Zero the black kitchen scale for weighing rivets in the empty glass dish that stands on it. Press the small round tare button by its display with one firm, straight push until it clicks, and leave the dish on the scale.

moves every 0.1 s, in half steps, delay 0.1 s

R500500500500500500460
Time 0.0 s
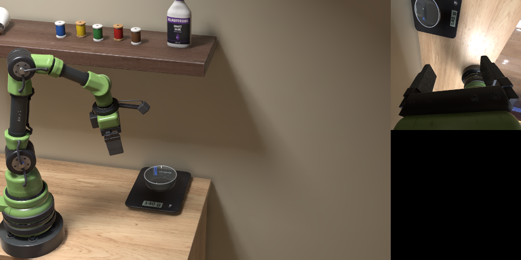C530 R453719609514598514517511402094

R514514502498494498460
R537536507493486493460
R562562509488476490460
R576582511486468486460
R583594513484464484500
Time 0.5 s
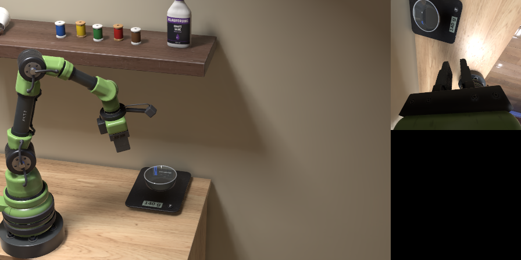C530 R460726610517598511526506404010

R583602515485462482500
R579608515487462480500
R575610514489462479500
R564606511491464481500
R554594511494468485500
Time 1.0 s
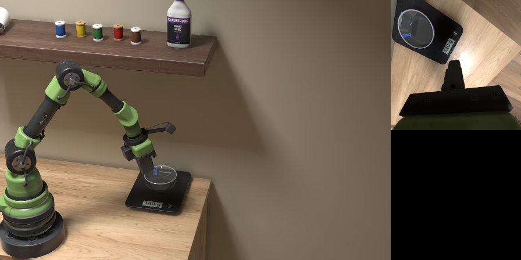C530 R477748613526596507551492414000

R539574507496476486500
R527552504499484490500
R516530502499490494500
R508514501
R502504500500498498500
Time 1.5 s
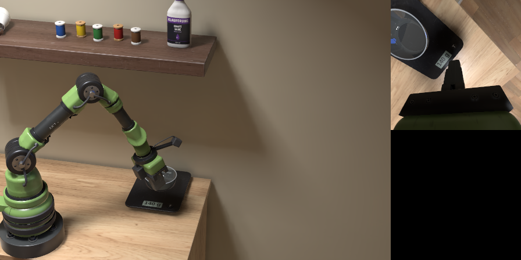C530 R484761614532594509562486423000

R500500500
hold
hold
R520514509500498498500
R541528518501498496500
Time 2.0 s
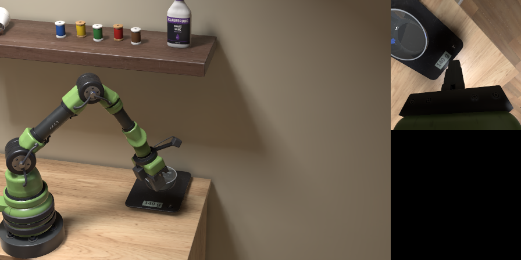C530 R484761614533594509562486423000

R556548526501498494500
R560560526501498494500
R547566522
R532564514500498500500
R515554508
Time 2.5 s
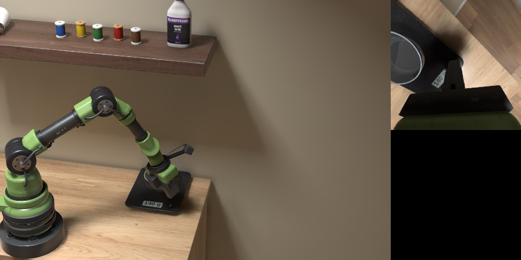C530 R494772619535593510563484424000

R507542503500500502500
R502534500500500502500
R502530500499500504500
R500522500
hold
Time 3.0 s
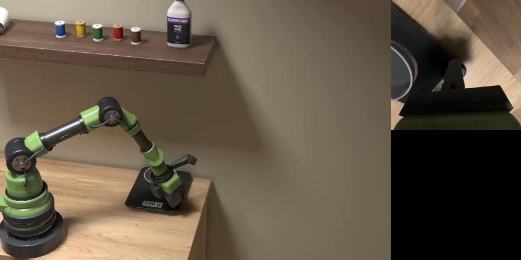C530 R495780620533594510564485424000

R500508500500500500500
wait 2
R500482500502500498500
R498454500503500493500
R492416497503502492500
R483394494503500490540
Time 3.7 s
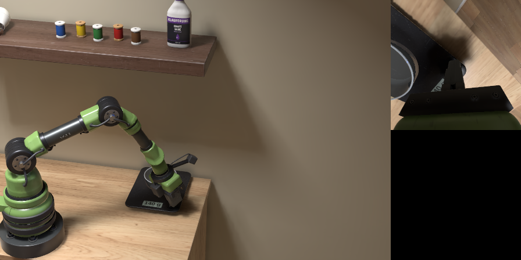C530 R495776620535593510563485424000

R468388488503500492540
R456396486503500493540
R453416484502500498540
R458438486500500500540
R472464490500500500527
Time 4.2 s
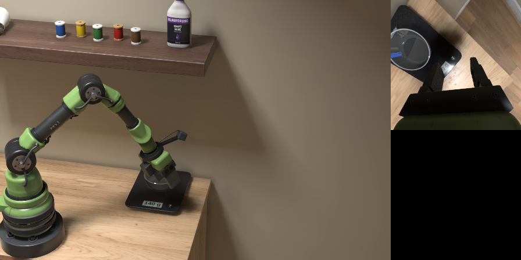C530 R489756617539591512562483424067

hold
hold
hold
hold
hold
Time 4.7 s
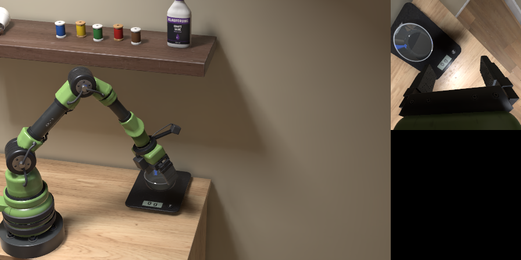C530 R486752616540591512562483424094

hold
hold
hold
hold
hold
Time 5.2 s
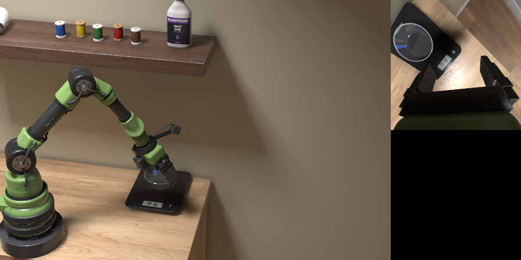C530 R486752616539591512562483424094

hold
hold
hold
hold
hold
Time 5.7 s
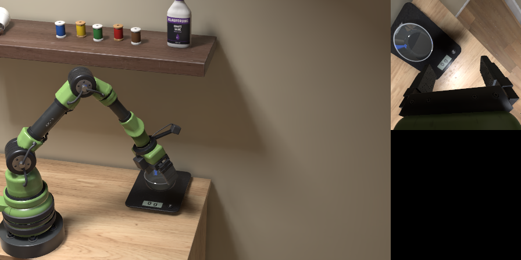C530 R486752616539591512562483424094

done
